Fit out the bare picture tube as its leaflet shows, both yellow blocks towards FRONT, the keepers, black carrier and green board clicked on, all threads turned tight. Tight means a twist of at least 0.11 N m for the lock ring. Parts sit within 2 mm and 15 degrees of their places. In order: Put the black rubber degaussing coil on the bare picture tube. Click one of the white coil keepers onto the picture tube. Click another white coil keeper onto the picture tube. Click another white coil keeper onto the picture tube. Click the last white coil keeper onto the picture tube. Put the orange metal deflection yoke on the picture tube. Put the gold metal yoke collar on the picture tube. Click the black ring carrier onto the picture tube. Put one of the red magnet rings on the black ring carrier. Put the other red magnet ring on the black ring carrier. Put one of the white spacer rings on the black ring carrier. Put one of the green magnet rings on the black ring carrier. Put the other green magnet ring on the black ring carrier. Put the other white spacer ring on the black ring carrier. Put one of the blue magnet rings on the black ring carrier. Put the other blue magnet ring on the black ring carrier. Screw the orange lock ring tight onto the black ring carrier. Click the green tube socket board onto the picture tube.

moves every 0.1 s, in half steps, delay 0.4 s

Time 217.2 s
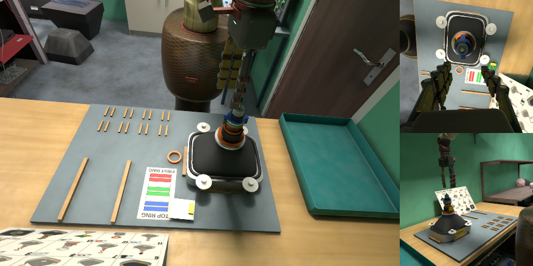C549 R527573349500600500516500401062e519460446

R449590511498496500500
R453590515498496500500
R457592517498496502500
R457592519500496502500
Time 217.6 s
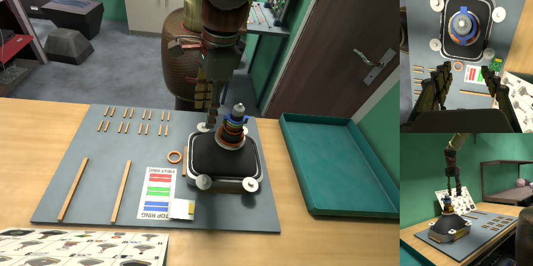C549 R515591349500600501519500402062e515467439

R459592520500496500500
R461592520498496500500
R465588522498496500500
R473576520498496500500
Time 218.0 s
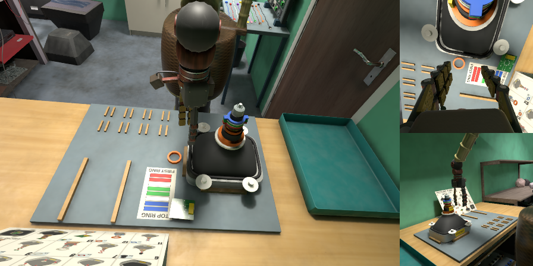C549 R506612352500600501522501403062e510474432

R481562515498496500500
R489542511498496502500
R494528508500496502500
R498510504
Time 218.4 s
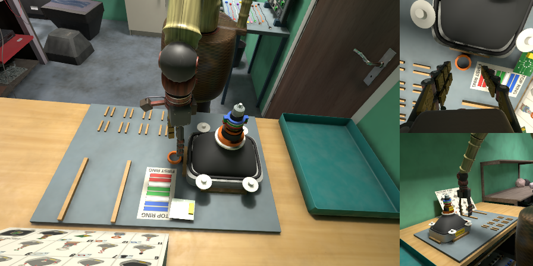C549 R499631356501600500525500403062e506483426

R498502502
hold
hold
R500506502
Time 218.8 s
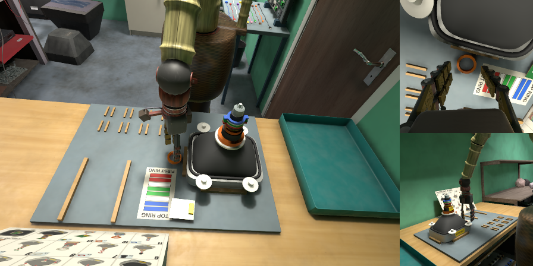C549 R497638357500600500528500404062e505487423

R500516502
R500526502
R500528500
R500524502
R498516504
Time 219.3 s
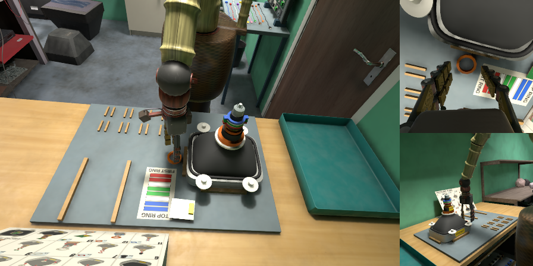C549 R497640357500600500528500404062e505489423

R498506504
hold
hold
R500496500500500500476
